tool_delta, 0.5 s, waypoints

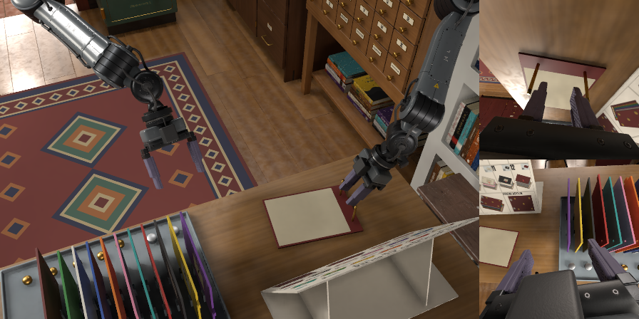R -151 848 740, 32 73 -60, -85 -6 -52, 94. L 268 1016 815, -48 87 -11, 21 0 -98, 40. Base. Camera 1081, -1 73 68, 100 2 0

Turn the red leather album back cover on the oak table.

L505500506500500500529 B500500500
